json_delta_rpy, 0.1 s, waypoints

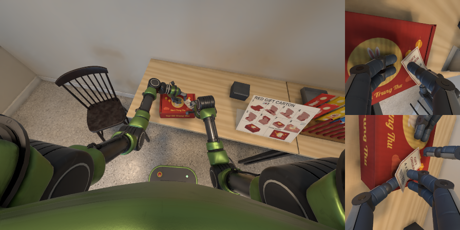R 557 -106 901, 65 22 -73, 69 24 68, 11, tips 0 -12 144, 12 16 147, -12 16 147. L 606 -29 905, 5 -53 -85, 5 -85 53, 18, tips 0 17 146, 12 -18 147, -12 -18 147. Base. Camera 95 5 1694, 44 3 -90, 7 -100 0

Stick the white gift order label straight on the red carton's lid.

{"right": {"position": {"x": 1.1, "y": 0.6, "z": -1.4}, "rotation": {"roll": -0.1, "pitch": -0.2, "yaw": 0.2}, "grip": 0.13, "thumb": {"thumb_x": 0.0, "thumb_y": -6.1, "thumb_z": 2.0}, "index": {"index_x": 0.0, "index_y": 0.1, "index_z": 0.0}, "middle": {"middle_x": 0.0, "middle_y": 0.1, "middle_z": 0.0}}, "left": {"position": {"x": -26.8, "y": -4.3, "z": -4.8}, "rotation": {"roll": -0.1, "pitch": 0.5, "yaw": -0.1}, "grip": 0.20, "thumb": {"thumb_x": 0.0, "thumb_y": 0.4, "thumb_z": 0.3}, "index": {"index_x": 0.0, "index_y": -7.1, "index_z": 1.4}, "middle": {"middle_x": 0.0, "middle_y": -9.3, "middle_z": 2.4}}, "base": {"forward": 0.4, "left": -0.3, "turn_left": 0.0}}
